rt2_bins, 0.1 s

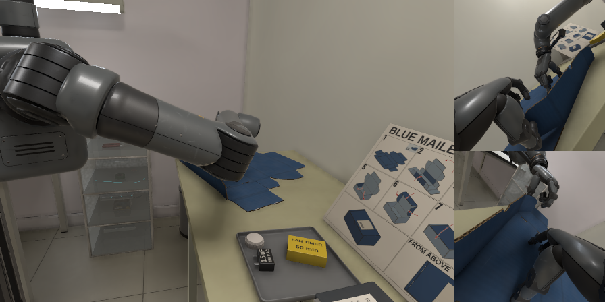R 582 59 15, 10 1 -100, 4 100 2, 72, tips 17 -13 122, 29 105 124, 6 44 75, -13 40 67. L 525 222 56, 44 -35 -82, -63 52 -57, 29, tips 18 -15 108, 27 -77 109, 6 -44 75, -13 -40 67. Base. Camera 74 -711 407, 52 79 -32, 84 -53 4

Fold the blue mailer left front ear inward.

0 128 128 128 128 128 128 104 128 128 128 128 128 128 128 128 128 128 128 128 134 122 128 128 128 115 177 128 128 128 128 128 128 128 128 128 128 128 128 128 128 128
